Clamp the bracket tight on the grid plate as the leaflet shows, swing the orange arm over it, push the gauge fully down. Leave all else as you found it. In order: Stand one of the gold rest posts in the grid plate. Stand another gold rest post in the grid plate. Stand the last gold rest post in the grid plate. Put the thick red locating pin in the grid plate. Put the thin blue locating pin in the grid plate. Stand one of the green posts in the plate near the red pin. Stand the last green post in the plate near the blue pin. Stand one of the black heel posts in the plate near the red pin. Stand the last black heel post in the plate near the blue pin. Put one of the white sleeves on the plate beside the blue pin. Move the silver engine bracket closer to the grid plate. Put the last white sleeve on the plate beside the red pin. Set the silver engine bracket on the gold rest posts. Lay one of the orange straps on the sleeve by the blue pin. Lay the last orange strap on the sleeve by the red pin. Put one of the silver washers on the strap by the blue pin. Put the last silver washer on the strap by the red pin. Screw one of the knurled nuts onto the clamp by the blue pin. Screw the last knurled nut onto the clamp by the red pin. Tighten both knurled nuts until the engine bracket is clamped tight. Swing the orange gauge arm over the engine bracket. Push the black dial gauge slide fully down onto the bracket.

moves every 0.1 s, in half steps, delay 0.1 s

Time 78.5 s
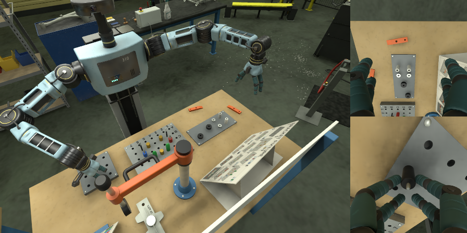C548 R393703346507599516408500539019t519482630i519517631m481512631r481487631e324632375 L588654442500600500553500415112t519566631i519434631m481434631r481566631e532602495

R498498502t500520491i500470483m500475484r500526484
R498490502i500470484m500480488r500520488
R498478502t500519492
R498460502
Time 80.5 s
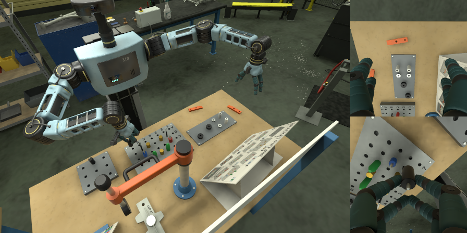C548 R436674378505599516406499535015t519484630i519515630m481505627r481494627e356635362 L588654442500600500553500415112t519566631i519434631m481434631r481566631e532602495

R613498585500498498500
R613498585500496498500
R613498585
R613498585
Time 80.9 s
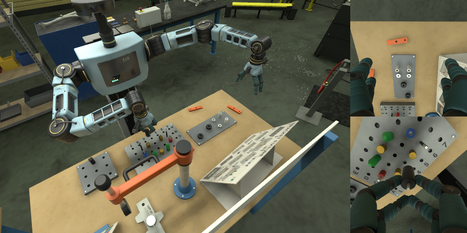C548 R454674390505599516406499533015t519484630i519515630m481505627r481494627e378636363 L588654442500600500553500415112t519566631i519434631m481434631r481566631e532602495

R611500584500498498500
R609506584501496496500
R602520577
R577552557499498496500
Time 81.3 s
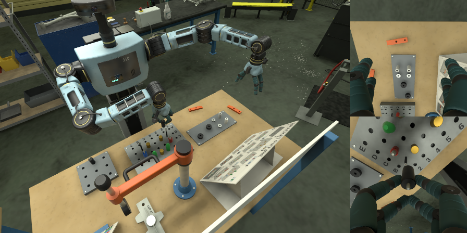C548 R473674404504598517405498531015t519484630i519515630m481505627r481494627e399634371 L588654442500600500553500415112t519566631i519434631m481434631r481566631e532602495

R544584532
R516596512
R502592502
R498576498
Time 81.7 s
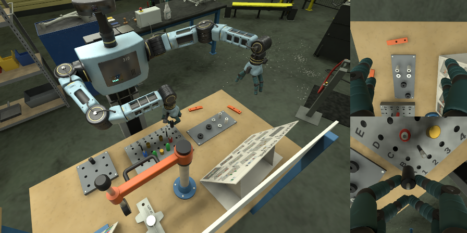C548 R484685412504599517405499530015t519484630i519515631m481505627r481494627e408638378 L588654442500600500553500415112t519566631i519434631m481434631r481566631e532602495

R496558499
R496534499
hold
hold
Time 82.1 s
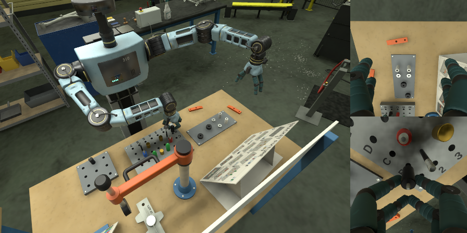C548 R484697412505598517405500530015t519484630i519515631m481505627r481494627e408642380 L588654442500600500553500415112t519566631i519434631m481434631r481566631e532602495

hold
hold
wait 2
R498500500500500502500
hold
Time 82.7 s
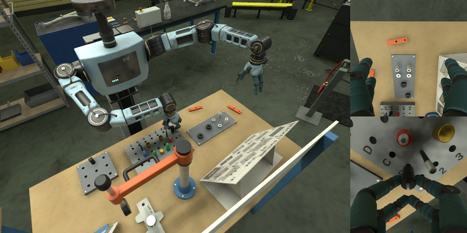C548 R484697412506598517405500530015t519484630i519515631m481505627r481494627e407642380 L588654442500600500553500415112t519566631i519434631m481434631r481566631e532602495

R498504500
R496508499
R496512501
R496514501
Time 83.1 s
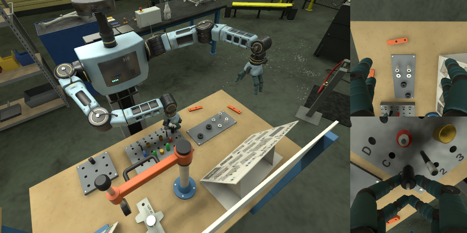C548 R484698412505599517405499530015t519484630i519515631m481505627r481494627e408642380 L588654442500600500553500415112t519566631i519434631m481434631r481566631e532602495

R496512501i500469483
R496512501
R498512502
R498510500
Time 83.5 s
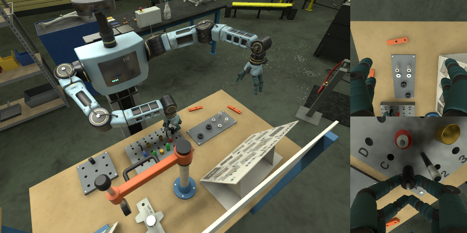C548 R484700412505599517405499530015t519484630i519515631m481505627r481494627e407643380 L588654442500600500553500415112t519566631i519434631m481434631r481566631e532602495

hold
hold
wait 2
Rt500509497i500483493m500490495r500510495
R496496499t500499500i500499500m500501500r500501500
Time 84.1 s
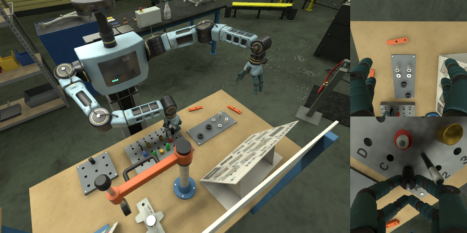C548 R484702412505599516405499530015t519484630i519515631m481505627r481494627e408644381 L588654442500600500553500415112t519566631i519434631m481434631r481566631e532602495

R496476499t500498500i500502500m500502500r500498500
R496448499t500496500i500504500m500504500r500496500
R496414501t500497500i500504500m500503500r500496500
R490394499
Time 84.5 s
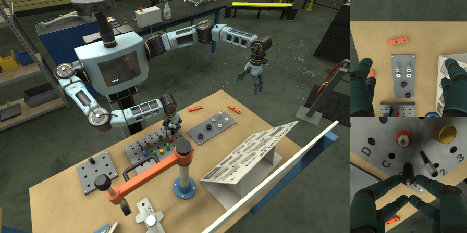C548 R484697412505599517405499530022t519481630i519518631m481508628r481491628e407643380 L588654442500600500553500415112t519566631i519434631m481434631r481566631e532602495

R459404488500494500500i500503500m500509502r500492502e480472471
R425428473500486500500t500499501m500511503r500490503
R392460460500480502500m500511503r500490503
R376482452500476502500t500499501i500501500m500508502r500493502
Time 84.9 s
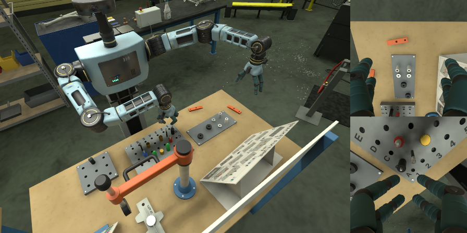C548 R477682409505599516404500526027t519479630i519521631m481516630r481484630e404638375 L588654442500600500553500415112t519566631i519434631m481434631r481566631e532602495

R368494449502476502500r500496501
R368498451502476502500
R368500451502476502500r500498500
R365502453502474502500m500501500
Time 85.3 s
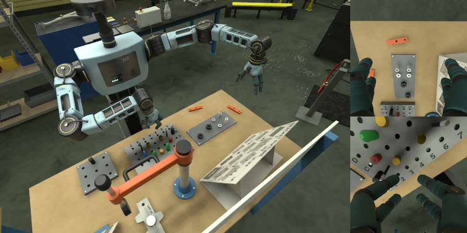C548 R455680401503599517401501513028t519478631i519522631m481522631r481479631e385638365 L588654442500600500553500415112t519566631i519434631m481434631r481566631e532602495

R366502451500474502500
R366500451499476504500
R366500451499476504500
R366500451501476504500
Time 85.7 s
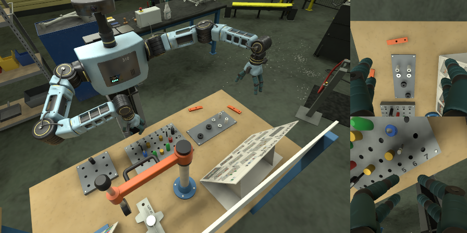C548 R433680392501599517400501499028t519478631i519522631m481522631r481478631e363637362 L588654442500600500553500415112t519566631i519434631m481434631r481566631e532602495

R366502451502474502500
R366502451502474502500
R366500451500476502500
R366500451500476502500
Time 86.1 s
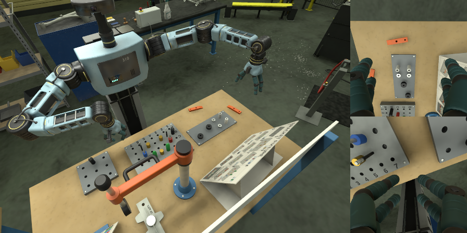C548 R411681384498599517401501485028t519478631i519522631m481522631r481477631e339632366 L588654442500600500553500415112t519566631i519434631m481434631r481566631e532602495

R366500451500476502500
R366502451500474502500
R368506451500474502500
R377518454500476502500
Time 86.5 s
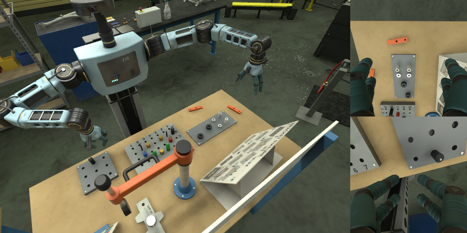C548 R389681375496599517404501471028t519478631i519522631m481522631r481477631e318623377 L588654442500600500553500415112t519566631i519434631m481434631r481566631e532602495

R408548467500484502500
R444578480
R473592492500496502500
R490588497
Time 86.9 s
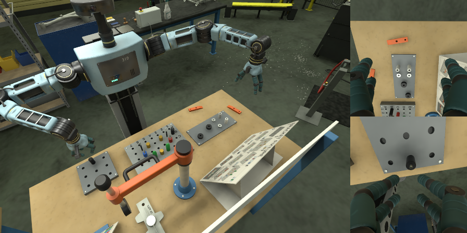C548 R375689370494598516407500463028t519478631i519522631m481522631r481477631e309617388 L588654442500600500553500415112t519566631i519434631m481434631r481566631e532602495

R496572499
R498554502
R497532504
hold
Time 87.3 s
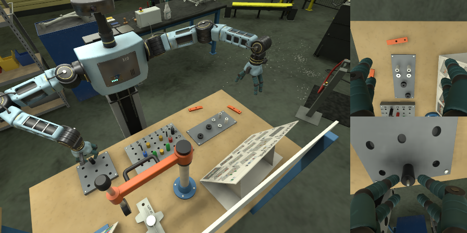C548 R374701369493598517408500462028t519478631i519522631m481522631r481477631e311620385 L588654442500600500553500415112t519566631i519434631m481434631r481566631e532602495

hold
hold
hold
R498500500t500510500i500490500m500490500r500510500
Rt500505498i500492498m500492498r500507498
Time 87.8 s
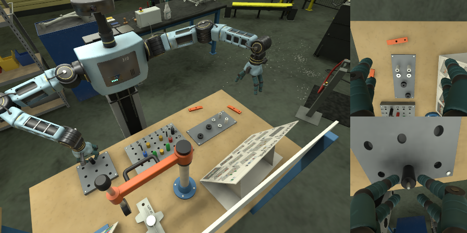C548 R374703370493598516408500462028t519478631i519522631m481522631r481478631e311621385 L588654442500600500553500415112t519566631i519434631m481434631r481566631e532602495

Rt500504500i500496500m500496500r500503500
R500500500t500499500i500501500m500495500r500504500
Rm500497501r500502501
Rt500499500r500503501
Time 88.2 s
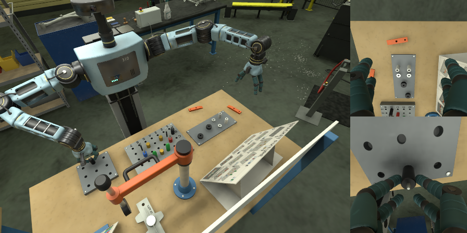C548 R374703369493598516408500462020t519482631i519518631m481516631r481483630e311621385 L588654442500600500553500415112t519566631i519434631m481434631r481566631e532602495

Rt500503499i500496499m500498499r500502499
Rt500511496i500484494m500486494r500513494
Rt500518492i500473487m500476487r500524487
R498498502t500520491i500469484m500473484r500526485
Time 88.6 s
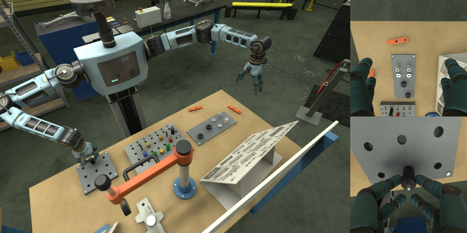C548 R374703369493598516408500462018t519483631i519517631m481511630r481488630e311621385 L588654442500600500553500415112t519566631i519434631m481434631r481566631e532602495

R498488502i500470484m500480487r500520488
R498478502i500469483r500520488
R502460502t500519491
R508448503
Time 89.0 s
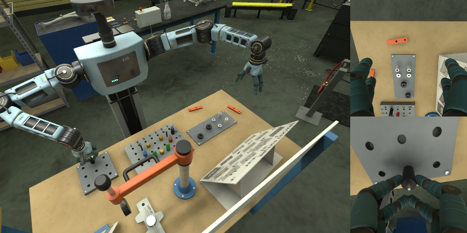C548 R374701369493598516408500462016t519485630i519516630m481504627r481494627e311620385 L588654442500600500553500415112t519566631i519434631m481434631r481566631e532602495

R526446504500494500500
R545452508500484500500
R571468512500466500500
R593484515500450500500e572552432
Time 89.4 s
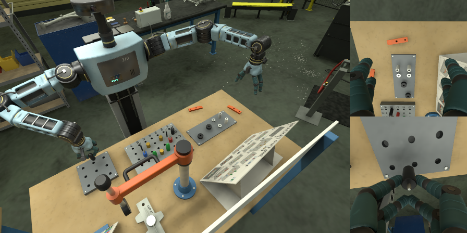C548 R379692370492599515410500457015t519485630i519516630m481504627r481494627e311620384 L588654442500600500553500415112t519566631i519434631m481434631r481566631e532602495

R615494518500440500500e600562419
R630498521500434500500
R638498524500434498500
R638498524500432498500
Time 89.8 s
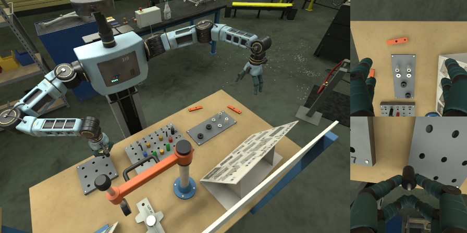C548 R399691373487598513430500429015t519485630i519516630m481504627r481494627e326630372 L588654442500600500553500415112t519566631i519434631m481434631r481566631e532602495

R624496522498434498500
R606498519498438498500
R585508516498454498500
R565518511498470498500
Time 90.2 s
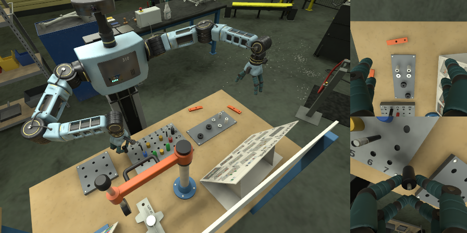C548 R420691376483598507461500408015t519485630i519516630m481504627r481494627e350637364 L588654442500600500553500415112t519566631i519434631m481434631r481566631e532602495

R541530508
R521534505
R506528503
R500514502500500498500
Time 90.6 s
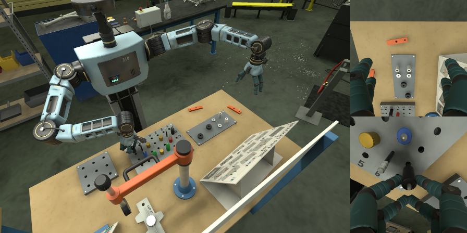C548 R427696377483598505470500405015t519485630i519516631m481504627r481494627e360640363 L588654442500600500553500415112t519566631i519434631m481434631r481566631e532602495

hold
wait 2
R498500500
R498500500498500500500
R500504500496500501500
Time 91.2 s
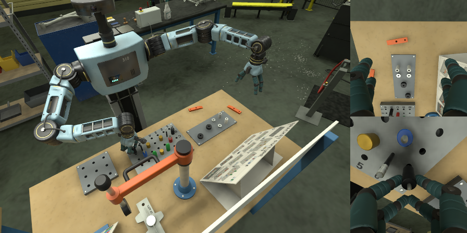C548 R427697377483598505470500405015t519485630i519516631m481504627r481494627e361641363 L588654442500600500553500415112t519566631i519434631m481434631r481566631e532602495

R500506502
R498510502
R496512499
R496514499
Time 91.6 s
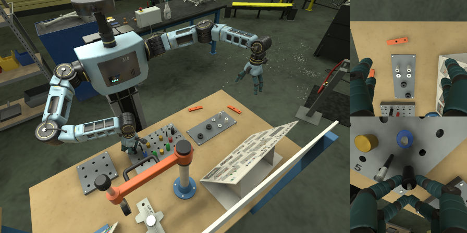C548 R428699377483598504470498405015t519485630i519516630m481504627r481494627e361641363 L588654442500600500553500415112t519566631i519434631m481434631r481566631e532602495

R496514501
R498514502
R498512502
hold
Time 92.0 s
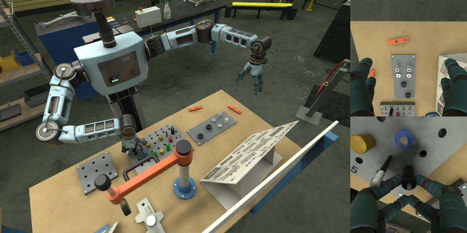C548 R428701377482598504470498405015t519485630i519516631m481504627r481494627e361642364 L588654442500600500553500415112t519566631i519434631m481434631r481566631e532602495

hold
hold
R498502500
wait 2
Rt500510497i500483493m500490495r500511495 L482514499499508504500t500488500i500512500m500512500r500488500
R498498500t500499500i500499500m500499500r500499500 L466534497499518508500
R498490500t500498500i500502500m500502500r500498500 L446558496496530514500t500489500i500511500m500511500r500489500
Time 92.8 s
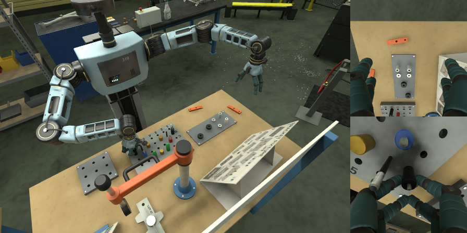C548 R428702377483598503470498405015t519485630i519516630m481504627r481494627e361643364 L588654442500600500553500415112t519566631i519434631m481434631r481566631e532602495

R498480500t500496500i500504500m500504500r500496500 L432574494495538520500t500489499i500510499m500510499r500490499
R496462497t500490500i500510500m500516501r500487501 L422584495495542521500t500489500i500511500m500511500r500489500
R495446493t500474500i500523500m500529503r500473503 L416590496495544523500t500489500i500511500m500511500r500489500
R491436480499506494500t500477501i500522500m500531503r500471503 L414592496495546523500t500488500i500512500m500512500r500488500
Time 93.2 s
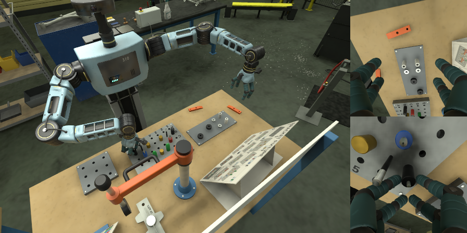C548 R428699377483598503470498405025t519480630i519521631m481509628r481489628e361642363 L578666441490599499535503406082t519548631i519450631m481450631r481550631e532607499

R487432466496514487500t500485501i500516500m500524502r500477502 L414594496494548525500t500488500i500511500m500511500r500489500
R484436441493524481500 L416590494494548525500t500488500i500511500m500511500r500489500
R489446418491530477500r500493500 L422586495494546525500t500488500i500512500m500512500r500488500
R506472398493526479500m500503500 L434578495495540521500t500488500i500512500m500512500r500488500
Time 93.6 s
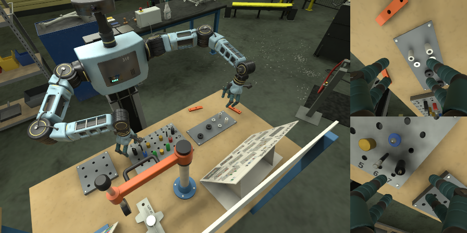C548 R426688372489599502463498407067t519458631i519541631m481539631r481462631e356637362 L563682440476597501507503400055t519534631i519462631m481462631r481538631e533612500

R526498387492520485500 L448572497496530516500t500492500i500512500m500512500r500488500
R541520385490518486500 L464568497497518510500t500495500i500507500m500507500r500493500
R546534389486522484500 L476564499t500497500i500506500m500506500r500494500
R543542395481530479500 L486556500t500497499i500504499m500504499r500496499
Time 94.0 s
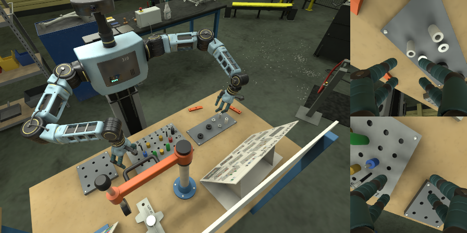C548 R429685356499600500452499412068t519458631i519542631m481541631r481459631e354635362 L554694439467594505489501401033t519523631i519474631m481474631r481526631e533615497

R543548397475536474500 L492544503t500490497i500514496m500514496r500486496
R543552395474538472500 L493526503t500496499i500506498m500506498r500494498
R543554393474538472500 Lt500493498i500512496m500512496r500488496
R543554397475536474500 Lt500505502i500495502m500495502r500505502
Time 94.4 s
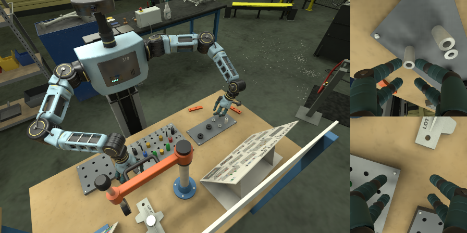C548 R438693335511599487434497424068t519458631i519542631m481541631r481458631e358638362 L552704439466594505486500401016t519516629i519484629m481484629r481516629e533618494

R542550405477532477500 Lt500505502i500494502
R536544416479528479500 Lt500506502i500492503
R530538430480524481500 Lt500503500i500496501
R521530450486518486500 Lt500500499i500499500
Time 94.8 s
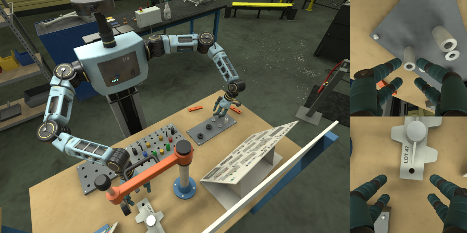C548 R445701320518595475422498438068t519458631i519542631m481541631r481458631e365642363 L552704439466594505487500401023t519520631i519481631m481482630r481518630e533618495

R512524469489512490500 Lt500499500
R506514485 Lt500499500
hold
hold
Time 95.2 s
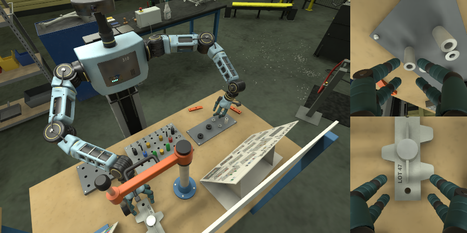C548 R449706310522591465416500446068t519458631i519542631m481541631r481458631e369644364 L552704439466594505487500401025t519521631i519479631m481480631r481520631e533618495

hold
R500514502 L500498500t500495500i500505500m500505500r500495500
R500528500 L500498498
R500530500 Lt500495500m500505500r500495500
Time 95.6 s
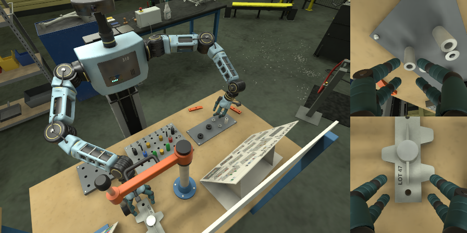C548 R449707310523591464416500446068t519458631i519542631m481541631r481458631e369644364 L552704439466594505487500401025t519521631i519479631m481480631r481520631e533618495

R498522502 Lt500495500i500505500m500505500r500495500
R498512502 Lt500495500i500505500m500505500r500495500
Lt500500499i500499500m500505500r500495500
Lt500496498i500507497m500506497r500494497
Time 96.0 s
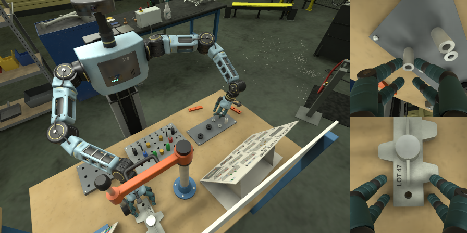C548 R449711310523591465416500446068t519458631i519542631m481542631r481458631e370645365 L553704439466594505487500401014t519515632i519484631m481486631r481514631e533618494

Lt500491496i500514494m500512494r500488494
Lt500487495i500521491m500516491r500484491
Li500519492m500513493r500487493
Lt500487495i500519492r500489495
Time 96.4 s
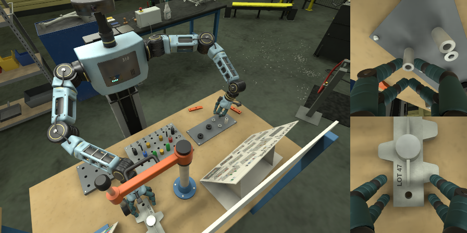C548 R449711310522591464416500446068t519458631i519542631m481542631r481458631e370646365 L553704439466594505487500401012t519514631i519485631m481494628r481506628e533618494

hold
hold
Rm500501500r500499500 Lt500488495
L498490500
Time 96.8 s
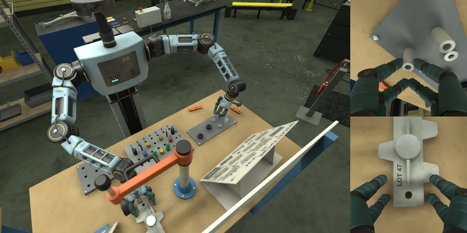C548 R449711310522591464416500446068t519458631i519542631m481542631r481458631e370646365 L553704439466594505487500401012t519513630i519485631m481494628r481506628e533618494

L498478500
L496462499
L494446499
L490430499
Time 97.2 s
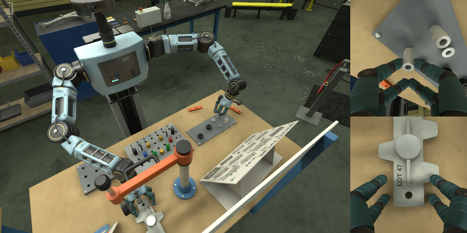C548 R449711310522591464416500446068t519458631i519542631m481542631r481458631e370646365 L553701439466594505487500401012t519513630i519485631m481494628r481506628e533617495

L481418493
L462408484
L441406473
L415420462500506500500
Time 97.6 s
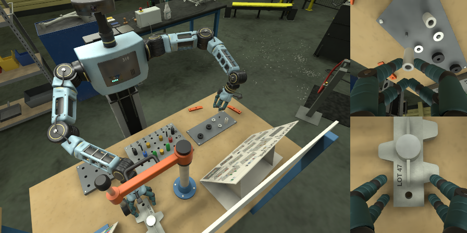C548 R449711310522591464416500446068t519458631i519542631m481542631r481458631e370646365 L549687437467594504487500401012t519513630i519485631m481494628r481506628e533614500

Rr500499501 L396440453500512502500e500476488
L383464445502516502500
L375480442502518502500
Rr500499500 L371490441500518502500
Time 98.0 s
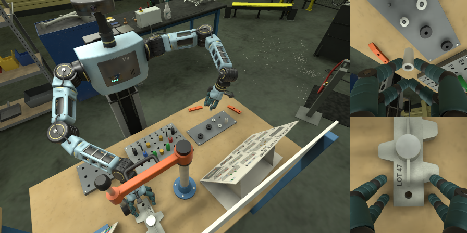C548 R449711310523591464416500446068t519458631i519542631m481542631r481458631e370646365 L535678430467594506482500402012t519513630i519485631m481494628r481506628e533611500

Rm500499500 L371494441500516502500
L371496441500514502500
L371496441500514502500e495484421
L371496441500514502500e490480414
